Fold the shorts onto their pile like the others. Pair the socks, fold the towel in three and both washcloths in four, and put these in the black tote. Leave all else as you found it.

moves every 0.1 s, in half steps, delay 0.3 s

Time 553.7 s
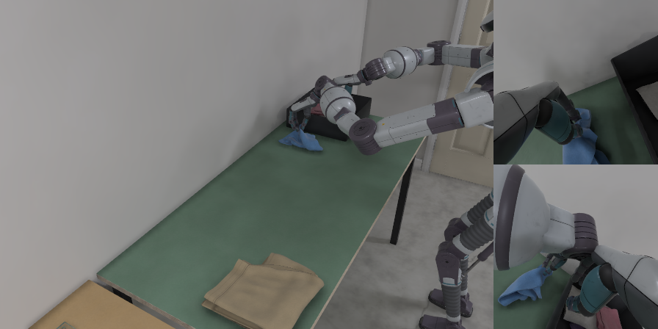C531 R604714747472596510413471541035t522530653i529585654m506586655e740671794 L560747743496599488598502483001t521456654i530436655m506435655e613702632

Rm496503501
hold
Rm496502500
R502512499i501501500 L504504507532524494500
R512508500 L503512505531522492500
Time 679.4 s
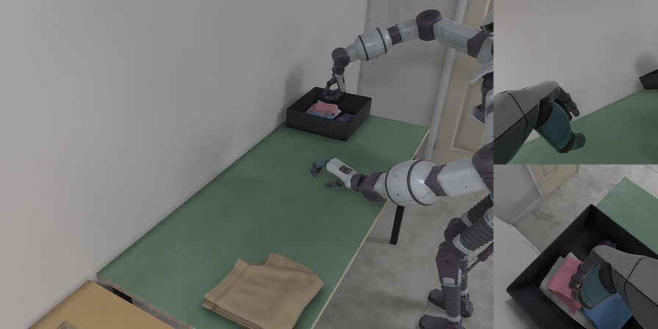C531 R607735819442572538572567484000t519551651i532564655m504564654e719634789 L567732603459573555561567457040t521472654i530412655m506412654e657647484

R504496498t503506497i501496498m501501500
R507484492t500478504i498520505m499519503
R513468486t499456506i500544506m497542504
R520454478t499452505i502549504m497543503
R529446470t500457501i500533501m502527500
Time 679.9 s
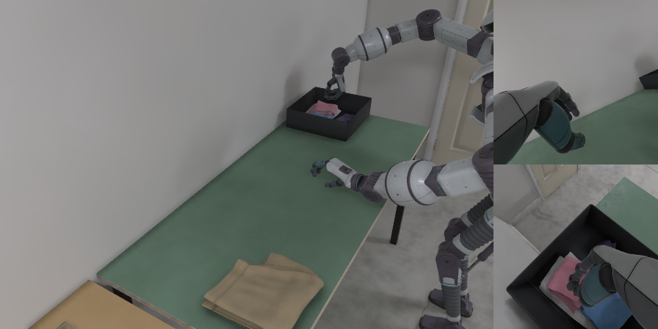C531 R607734819442572538572567484000t519559648i534559652m504563654e719634789 L567732603459573555561567457040t521472654i530412655m506412654e657647484

R536446465t501476499i497520497m503516497e539458509
R541450462i497509498
R544458460t501497500i497505498
R550468457t501500500
R553472455t501501500
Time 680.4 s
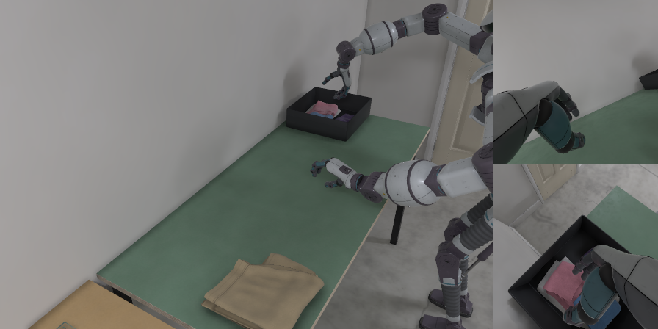C531 R613723813442571539572568484084t519504653i533610657m504608656e727627791 L567732603459573555561567457040t521472654i530412655m506412654e657647484

R558474455t501501500
R562476451i500499500m501499500e554474507
R564478450i499499499
R564480450
R566486453t501501501
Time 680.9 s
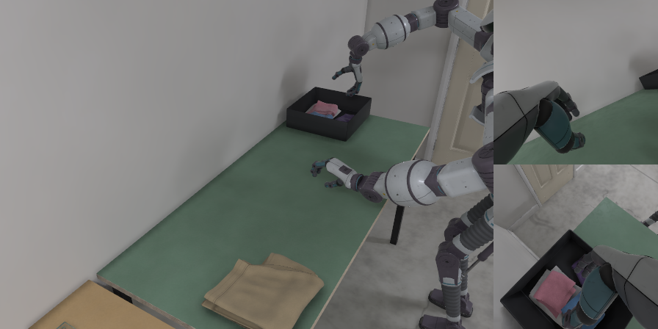C531 R626714802442571539572568484093t520502653i531614655m505614655e740620793 L567732603459573555561567457040t521472654i530412655m506412654e657647484

R565490456
R566492458e553494505
R565492456e553500505
R567492455e557518508
R565494456e557528508
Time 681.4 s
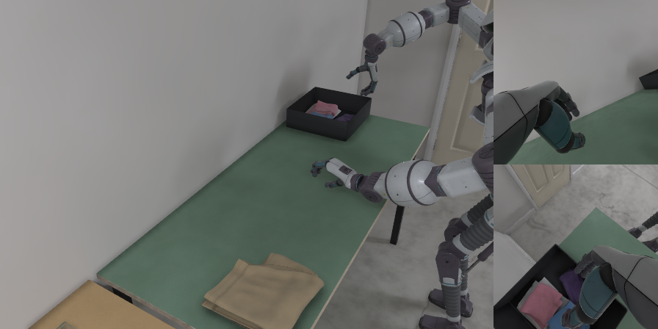C531 R642710790441571539572568484091t521502653i530613654m506614655e754617795 L567732603459573555561567457040t521472654i530412655m506412654e657647484

R562496460
R557494462
R550502466
R539500475499500498500
R524500485
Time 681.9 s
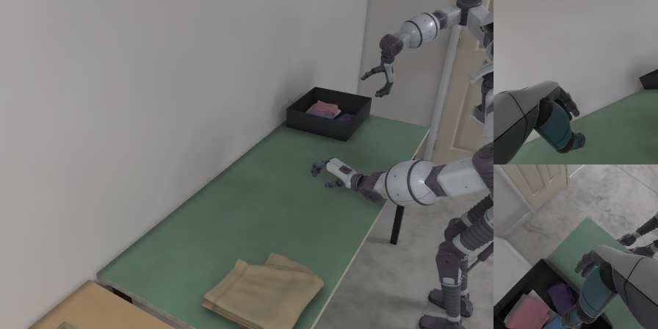C531 R659707779441571539572568484091t521503654i530613654m506614655e768620797 L567731603459573555560567457040t521472654i530412655m506412654e657647484

R510500493
hold
hold
hold
E502500
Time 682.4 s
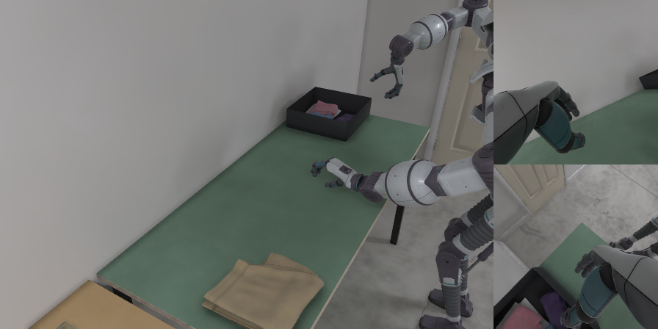C531 R667707773442572538572567484091t521503654i530613654m506614655e774622797 L567732603459573555561567457040t521472654i530412655m506412654e657647484

E518498
E548495
E584491
E614487
E630486
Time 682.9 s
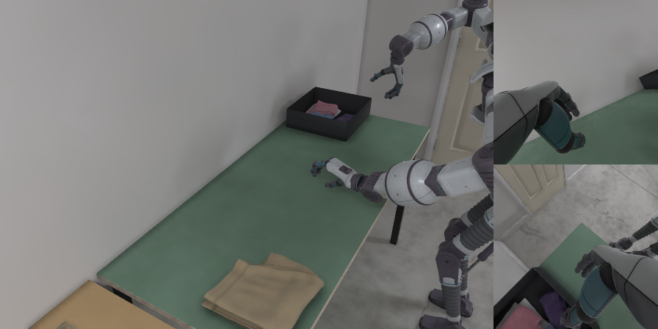C531 R667707773442572538572567484091t521503654i530613654m506614655e774622797 L567732603459573555561567457040t521472654i530412655m506412654e657647484

E628486
E607488
E572492
hold
hold
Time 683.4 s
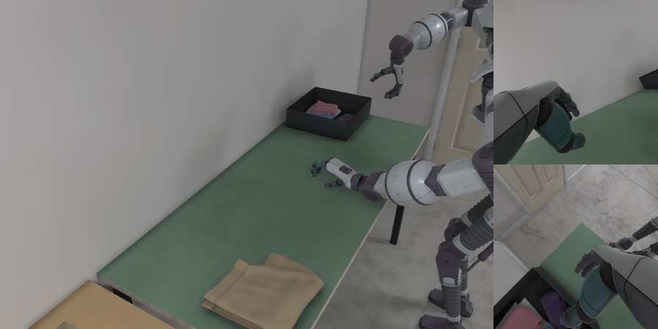C531 R667707773442572538572567484091t521503654i530613654m506614655e774622797 L567732603459573555561567457040t521472654i530412655m506412654e657647484

hold
hold
hold
hold
hold
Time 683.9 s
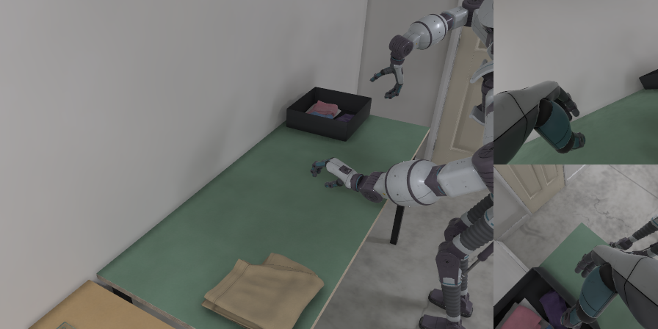C531 R667707773442572538572567484091t521503654i530613654m506614655e774622797 L567732603459573555561567457040t521472654i530412655m506412654e657647484

hold
hold
hold
hold
hold
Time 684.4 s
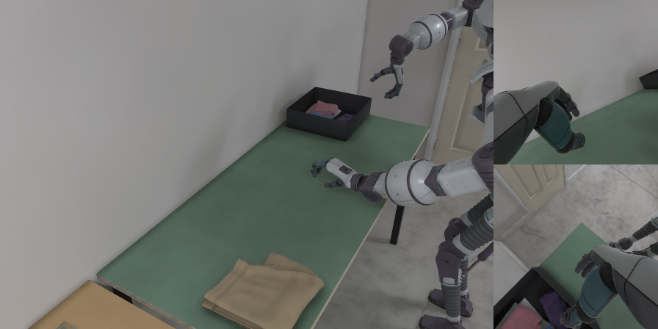C531 R667707773442572538572567484091t521503654i530613654m506614655e774622797 L567732603459573555561567457040t521472654i530412655m506412654e657647484

hold
hold
hold
hold
hold
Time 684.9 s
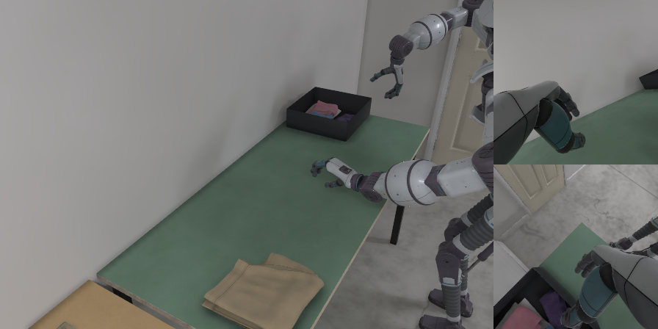C531 R667707773442572538572567484091t521503654i530613654m506614655e774622797 L567732603459573555561567457040t521472654i530412655m506412654e657647484

done
